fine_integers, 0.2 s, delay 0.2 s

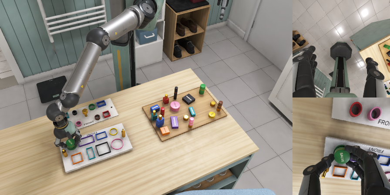R -120 -862 53, 1 3 -100, 61 79 3, 37, tips 0 -26 145, 23 18 145, 0 28 147, -23 18 146. L 484 28 315, 0 0 -100, 0 -100 0, 126, tips 0 76 145, 23 -74 147, 0 -74 147, -23 -74 147. Base. Camera 378 -1433 1122, -15 65 -75, 97 23 0
-12012,-86230,5347,-10119,-29723,-520,3653,0,-2580,14467,2303,1767,14519,0,2842,14721,-2303,1814,14558,48441,2829,31524,-31392,-3,32,12610,0,7575,14485,2303,-7408,14653,0,-7408,14653,-2303,-7408,14653,0,0,0

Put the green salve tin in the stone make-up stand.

-12010,-86242,4808,-10097,-29742,-528,2179,0,-1579,14141,2303,1667,14499,0,1329,14358,-2303,1627,14514,48417,2899,31526,-31404,-1,16,12610,0,7575,14485,2303,-7408,14653,0,-7408,14653,-2303,-7408,14653,1,-1,3
